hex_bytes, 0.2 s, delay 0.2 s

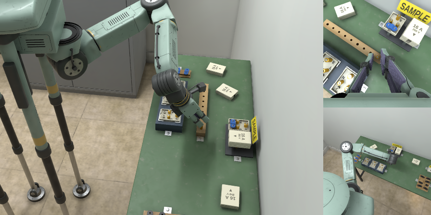R 136 913 890, 48 85 23, 44 0 -90, 19. Base. Camera 993, 0 70 72, 100 -1 0

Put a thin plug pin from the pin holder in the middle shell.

7F67F97FF88B53B4F6D87800800800
